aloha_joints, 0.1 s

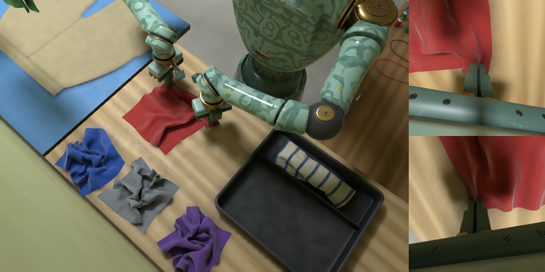R joints 93 45 -93 117 109 -100 13, 458 -177 17, 1 2 -100, 100 -1 0, 2. L joints 97 17 -97 98 113 -100 -8, 476 27 18, -1 1 -100, -86 51 1, 2. Torso joints 213. Base. Camera 856 304 933, -32 -26 -91, -65 76 1
[1.687, 0.293, -1.685, 1.718, 1.968, -1.746, -0.133, 0.02, 1.621, 0.791, -1.622, 2.038, 1.897, -1.740, 0.232, 0.02, 0.213, 0.000, 0.000, 0.000]

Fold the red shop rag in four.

[1.749, 0.331, -1.691, 1.770, 2.028, -1.752, -0.008, 0.00, 1.676, 0.771, -1.618, 2.044, 1.966, -1.773, 0.266, 0.00, 0.214, 0.000, 0.000, 0.000]
